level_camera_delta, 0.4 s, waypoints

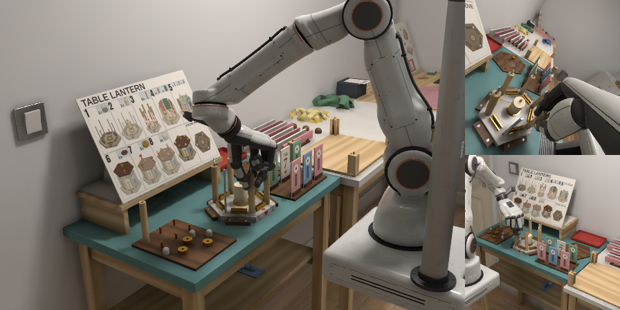R 29 601 1380, 4 100 3, 74 -5 67, 6, tips 21 52 176, 34 78 178, 9 82 178, -13 56 88, -28 54 80. Base. Camera 720, -1 35 94, 100 3 0

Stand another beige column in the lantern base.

R500503500500500500494t501505499i499497499m500498499r500500500l501500500 B500500500
